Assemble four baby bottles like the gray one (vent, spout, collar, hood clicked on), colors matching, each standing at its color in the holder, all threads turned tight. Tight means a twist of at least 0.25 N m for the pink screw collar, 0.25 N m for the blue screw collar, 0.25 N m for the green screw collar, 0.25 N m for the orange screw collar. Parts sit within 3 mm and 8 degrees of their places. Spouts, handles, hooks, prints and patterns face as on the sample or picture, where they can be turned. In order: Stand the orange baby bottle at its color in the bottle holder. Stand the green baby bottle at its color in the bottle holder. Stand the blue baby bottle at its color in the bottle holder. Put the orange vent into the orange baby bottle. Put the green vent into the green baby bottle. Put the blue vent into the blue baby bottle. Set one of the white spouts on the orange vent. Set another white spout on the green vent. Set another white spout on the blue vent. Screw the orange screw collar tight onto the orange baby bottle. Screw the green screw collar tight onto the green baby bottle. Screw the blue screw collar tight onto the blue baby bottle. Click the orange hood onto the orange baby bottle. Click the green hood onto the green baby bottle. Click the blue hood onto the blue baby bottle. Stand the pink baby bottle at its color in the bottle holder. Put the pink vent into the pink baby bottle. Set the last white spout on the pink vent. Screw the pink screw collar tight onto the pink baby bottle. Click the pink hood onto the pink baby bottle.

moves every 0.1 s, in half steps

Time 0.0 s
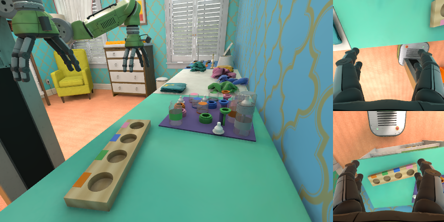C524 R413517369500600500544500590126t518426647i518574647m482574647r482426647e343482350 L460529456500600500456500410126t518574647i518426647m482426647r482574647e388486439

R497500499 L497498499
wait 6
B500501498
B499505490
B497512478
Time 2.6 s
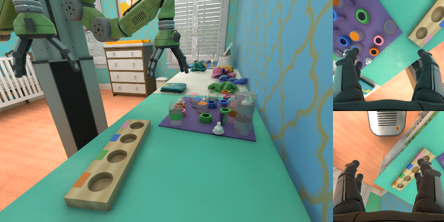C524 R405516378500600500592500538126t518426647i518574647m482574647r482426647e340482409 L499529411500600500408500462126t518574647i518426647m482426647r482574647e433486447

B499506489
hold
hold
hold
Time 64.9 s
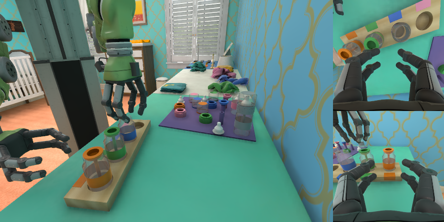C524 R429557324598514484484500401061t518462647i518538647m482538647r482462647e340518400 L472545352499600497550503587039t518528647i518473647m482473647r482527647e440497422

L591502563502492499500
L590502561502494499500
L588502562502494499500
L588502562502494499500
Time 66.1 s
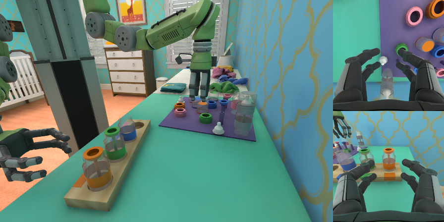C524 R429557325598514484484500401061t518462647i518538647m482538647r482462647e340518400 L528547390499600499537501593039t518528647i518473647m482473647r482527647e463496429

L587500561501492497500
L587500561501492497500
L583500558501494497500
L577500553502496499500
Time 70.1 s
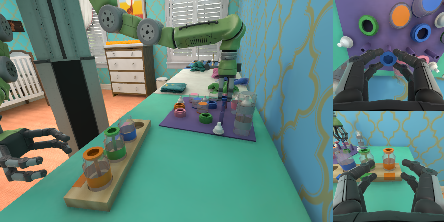C524 R429557325598514484484500401061t518462647i518538647m482538647r482462647e340518400 L556555409500600500530500595021t518518647i518481646m482480647r482519647e483491433

L492428498
L475428490e488490496
L451434479500502500500e471502492
Re502502499 L424456468501504502500
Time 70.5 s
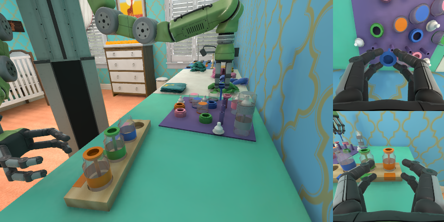C524 R429557325598514484484500401061t518462647i518538647m482538647r482462647e340518400 L552542407501600500531500595021t518518647i518481646m482480647r482519646e479490432

L405476457
L396488453499504503500
L395488451
L395490451501504502500
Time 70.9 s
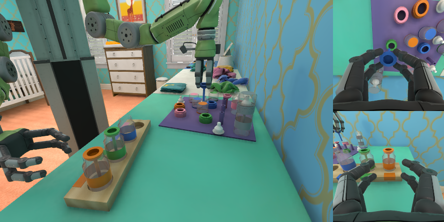C524 R429557324598514484484500401061t518462647i518538647m482538647r482462647e340518400 L532538397501600500533500594021t518518647i518481646m482480647r482519646e464493431

L396490453
L396490453499504503500
L395490451
L395490451499504503500
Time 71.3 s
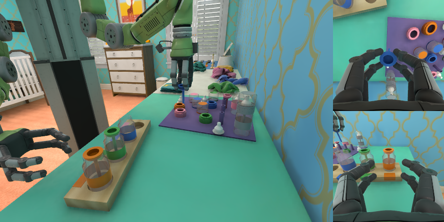C524 R429557325598514484484500401061t518462647i518538647m482538647r482462647e340518400 L511536387501600500535500594021t518518647i518481646m482480647r482519646e451494432

L395490451
L395490451499504503500
L393492453
L396492453501504502500
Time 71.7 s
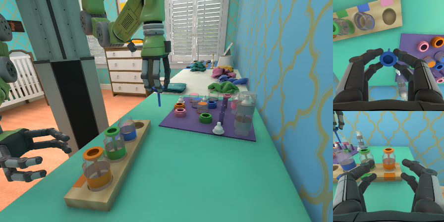C524 R429557324598514484484500401061t518462647i518538647m482538647r482462647e340518400 L486534376501600500538500593021t518518647i518481646m482480647r482519646e441492434

L396490453e471494500
L399490454499502503500
L405492457499502503500
Re502498499 L426494467498504501500e486502493
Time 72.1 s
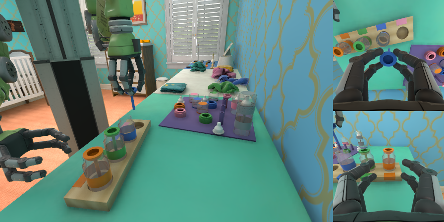C524 R429557324598514484484500401061t518462647i518538647m482538647r482462647e340518400 L467532366501600501540499592021t518518647i518481646m482480647r482519646e435490433

L448496479e491506494
L472498490e497502495
Le500498496
L498500501499500503500
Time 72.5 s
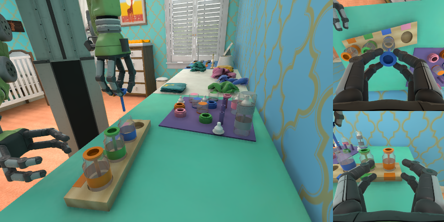C524 R429557324598514484484500401061t518462647i518538647m482538647r482462647e340518400 L462531364501600500540500591021t518518647i518481646m482480647r482519646e433491433

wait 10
L499500503
hold
hold
hold
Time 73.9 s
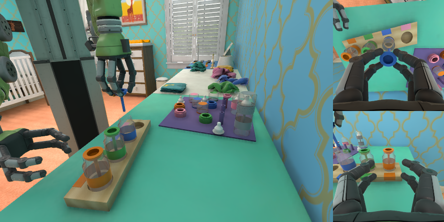C524 R429557324598514484484500401061t518462647i518538647m482538647r482462647e340518400 L462532364500600500540500591021t518518647i518481646m482480647r482519646e434491433

L500504504496500500500
L502512506492500503500
L502526506
L500536504
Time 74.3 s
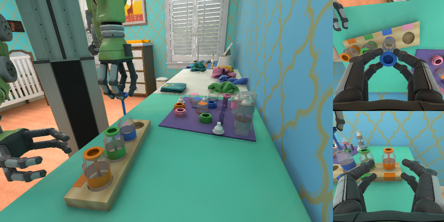C524 R429557325598514484484500401061t518462647i518538647m482538647r482462647e340518400 L462536365498600497540504591021t518518647i518481646m482480647r482519646e433493435

L501544502
L500548500
L498548501
L498542501497500499500
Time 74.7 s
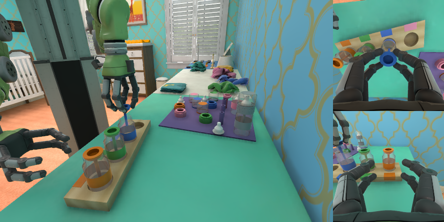C524 R429557324598514484484500401061t518462647i518538647m482538647r482462647e340518400 L462546364498600497540504591021t518518647i518481646m482480647r482519646e433498435

L498530501
L499520503
L498514501
L499512503
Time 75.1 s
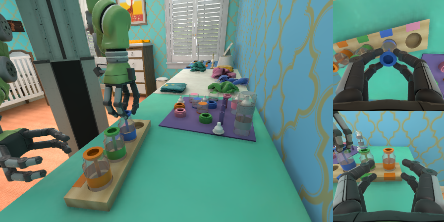C524 R429557325598514484484500401061t518462647i518538647m482538647r482462647e340518400 L462550365498600496540504591021t518518647i518481646m482480647r482519646e432501436

Lt500499500i500501500m500501500r500499500
Lt500501500i500499500m500499500r500501500
Lt500502500i500498500m500498500r500502500
Lt500502500i500498500m500498500r500502500
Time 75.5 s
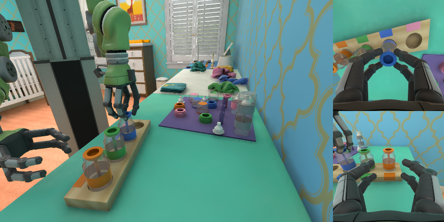C524 R429557324598514484484500401061t518462647i518538647m482538647r482462647e340518400 L462551365499600496540505591024t518519647i518479647m482479647r482520647e432501437

Lt500503500i500497500m500497500r500503500
Lt500507500i500494500m500495500r500506500
Lt500508500i500493500m500494500r500507500
Li500496500m500496500r500505500
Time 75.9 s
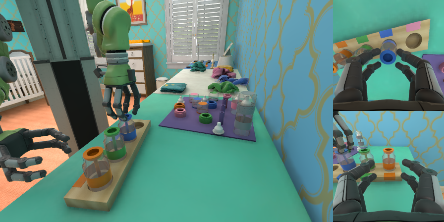C524 R429557324598514484484500401061t518462647i518538647m482538647r482462647e340518400 L462551365499600496540505591037t518526647i518474647m482473647r482526647e432501437

Lt500503499i500498500
Lt500500499
hold
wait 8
L501478502
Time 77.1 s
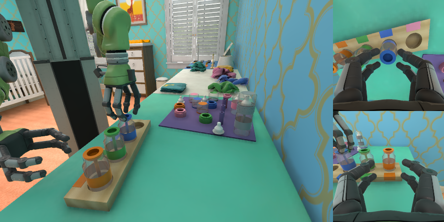C524 R429557324598514484484500401061t518462647i518538647m482538647r482462647e340518400 L462551365498600496540505591039t518527646i518473647m482472647r482528647e432501437

L511460502500496500500t500498500i500503500m500504499r500497500
L543466508500486500500t500495500i500505500m500506499r500495500e515488483
L574488512503478501500r500495500e526496478
Re500500500 L595508515503472501500t500499500m500503500e534502475
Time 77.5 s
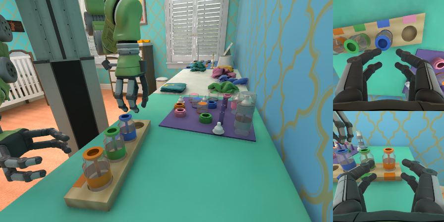C524 R429557325598514484484500401061t518462647i518538647m482538647r482462647e340519400 L473545366498600497530504595030t518523646i518477647m482477646r482523647e435499434

L604518514502470499500t500499500i500503500m500503500r500497500
L605524515502470499500t500499500m500502500
L604526516501470497500
L602526515501470497500i500499500m500499500r500501500
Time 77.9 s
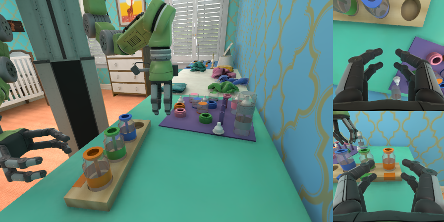C524 R429557324598514484484500401061t518462647i518538647m482538647r482462647e340518400 L493550369499600497511503599027t518522646i518479647m482479646r482521647e444499429

L602524515501470497500i500499500r500501500
L602524515501470497500
L602524515503470498500
L602524515503470498500
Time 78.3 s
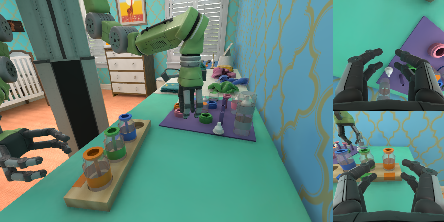C524 R429557324598514484484500401061t518462647i518538647m482538647r482462647e340518400 L514556371499600499490501599028t518522646i518478647m482478646r482522647e457497423

L602524515501470497500
L598524515501470497500
L590520513501474497500
L570516509501480497500
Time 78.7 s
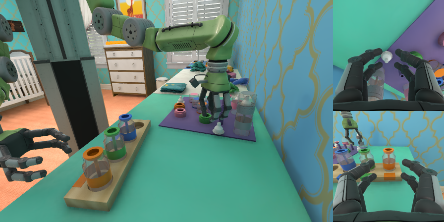C524 R429557325598514484484500401061t518462647i518538647m482538647r482462647e340518400 L537561375499600500467499595028t518522646i518478647m482478646r482522647e472492418

L547510506501486497500
L523504502
hold
L497498502499500498500
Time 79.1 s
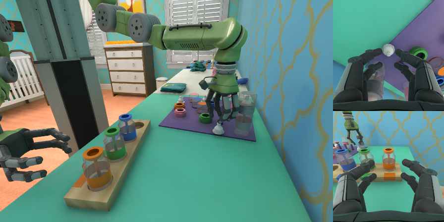C524 R429557325598514484484500401061t518462647i518538647m482538647r482462647e340518400 L542563375499600501463499593028t518522646i518478647m482478646r482522647e478489417

hold
hold
hold
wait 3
L497496499
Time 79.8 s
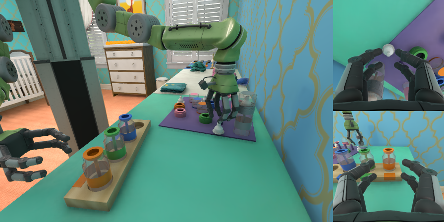C524 R429557325598514484484500401061t518462647i518538647m482538647r482462647e340518400 L542563375500600500463500593028t518522646i518478647m482478646r482522647e478489417

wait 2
L496498500
hold
L497500502
L497514502499498498500
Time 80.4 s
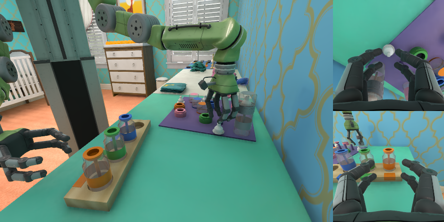C524 R429557325598514484484500401061t518462647i518538647m482538647r482462647e340518400 L541563375500600500463500593028t518522646i518478647m482478646r482522647e478489417

L498532504
L498542504
L499540503t500498500i500503500m500502500r500497500
L498534501t500496500i500505500m500505500r500495500
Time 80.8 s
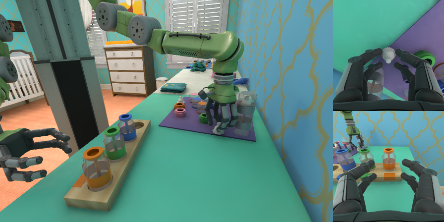C524 R429557325598514484484500401061t518462647i518538647m482538647r482462647e340518400 L542571375500600500462500593027t518522646i518478647m482478646r482522647e478491417

L497526502t500495500i500505500r500495500
L497512499t500496500i500505500m500505500r500495500
Lt500496500i500505500m500505500r500495500
Lt500496500i500505500m500505500r500495500
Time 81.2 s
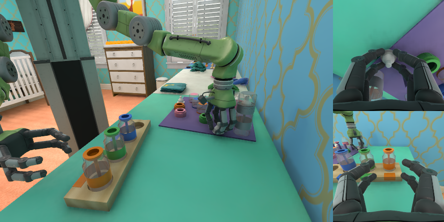C524 R429557325598514484484500401061t518462647i518538647m482538647r482462647e340518400 L542574375500600500462500593016t518516646i518484647m482484647r482516647e479491416

Lt500496500i500501500m500505500r500499500
Lt500496500m500499500
Lt500498499i500506498m500504498r500494498
Lm500505498r500493498
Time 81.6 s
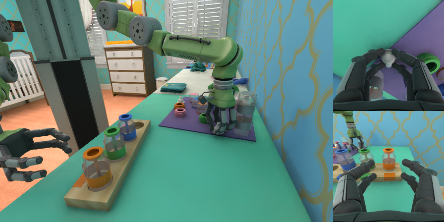C524 R429557325598514484484500401061t518462647i518538647m482538647r482462647e340518400 L542574375500600500462500593014t518514647i518484647m482485647r482516647e479491416

hold
Lt500498499
hold
L497494502
